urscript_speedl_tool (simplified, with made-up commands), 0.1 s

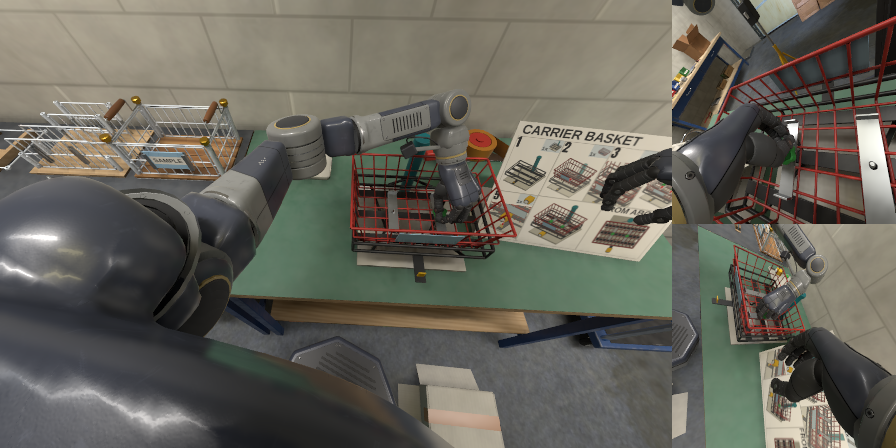R 479 339 237, 0 100 0, -74 0 67, 30, tips 15 24 124, 21 70 125, 4 69 125, -13 70 122, -27 72 109. L 255 505 339, 0 100 -2, -47 2 88, 0, tips 27 -52 117, 22 -55 124, 4 -57 124, -10 -43 55, -22 -42 51. Base. Head 28 58. Camera 618, 0 85 53, 100 0 0

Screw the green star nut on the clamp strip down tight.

right: speedl(in_tool([-0.003, 0.001, 0.001, 0.00, 0.00, 0.00]), a=5)
right: rq_move(175)
right: set_thumb([0.000, 0.000, 0.000])
right: set_index([0.000, 0.000, 0.000])
right: set_middle([0.000, 0.000, 0.000])
right: set_ring([0.000, 0.000, 0.000])
right: set_little([0.000, 0.000, 0.000])
left: speedl(in_tool([0.000, 0.000, 0.000, 0.00, 0.00, 0.00]), a=5)
left: rq_move(255)
left: set_thumb([0.001, -0.015, 0.004])
left: set_index([0.000, 0.000, 0.000])
left: set_middle([-0.001, 0.012, 0.008])
left: set_ring([0.000, 0.000, 0.000])
left: set_little([0.000, 0.000, 0.000])
set_base([0.003, -0.003, 0.00])
set_head([0.00, 0.00])
